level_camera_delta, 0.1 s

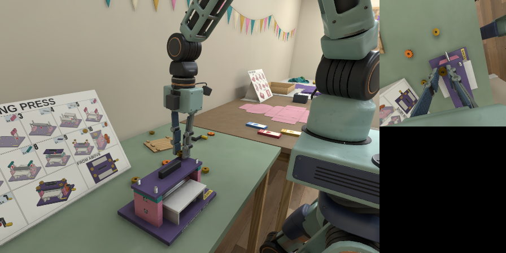R -17 273 586, -1 100 -1, 77 0 -64, 24. Base. Camera 1203, 1 33 95, 100 -3 0

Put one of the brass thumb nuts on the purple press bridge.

R499504498499557499476 B500500500
